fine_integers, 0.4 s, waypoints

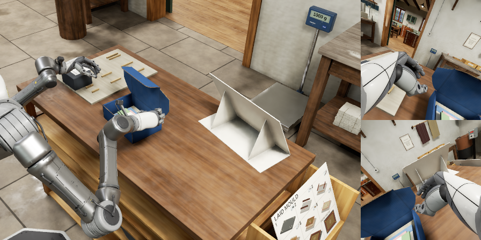R 625 -187 203, 60 65 -47, 76 -65 7, 27, tips 15 29 135, 25 72 135, 6 72 135, -11 73 131. L 618 223 198, 59 -63 -50, -78 -62 -14, 27, tips 15 -29 135, 24 -72 136, 6 -72 135, -12 -73 131. Base. Camera -164 -1187 1189, 54 56 -63, 75 -67 5
62482,-18736,20312,-21710,-10544,-13511,2672,1501,2922,13454,2505,7231,13532,635,7197,13515,-1143,7252,13123,61767,22346,19802,21818,-11603,13489,2667,1493,-2870,13456,2438,-7151,13561,641,-7164,13540,-1156,-7267,13137,0,0,0

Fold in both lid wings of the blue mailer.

73522,-19248,21935,-17528,-14182,-10538,2677,1541,2910,13457,2458,7168,13588,633,7197,13519,-1144,7244,13120,73037,21315,22108,17647,-14282,10667,2676,1462,-2880,13456,2441,-7163,13561,645,-7189,13544,-1160,-7346,13141,-6,-1,1
